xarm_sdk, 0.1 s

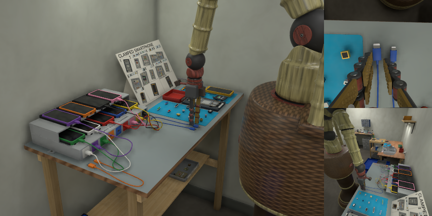R 478 -200 33, -1 -1 -100, -6 100 -1, 20. Base. Camera -38 994 662, 45 -80 -40, -87 -50 1
arm.set_servo_cartesian([477.5, -200.3, 32.6, -179.7, -0.3, -176.5])
arm.set_gripper_position(128)
base.move(0.0, 0.0, 0.0)

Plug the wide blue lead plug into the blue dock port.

arm.set_servo_cartesian([477.1, -200.7, 27.9, -179.7, -0.3, -176.5])
base.move(0.2, 0.0, 0.0)
